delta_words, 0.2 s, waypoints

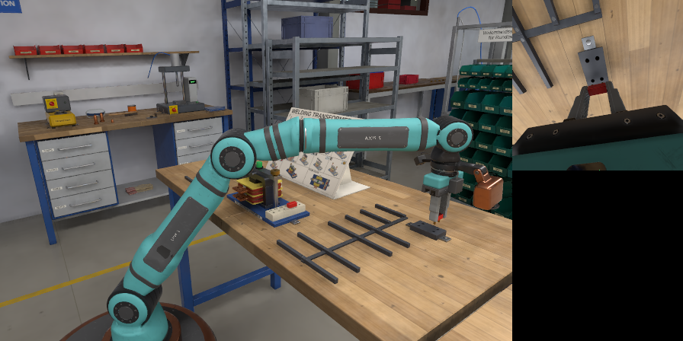R 481 431 884, 0 100 0, 83 0 55, 31. Base. Camera 495, -1 31 95, 100 3 0

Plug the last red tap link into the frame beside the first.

R up 14 tipaway 0 close 10 B500500500
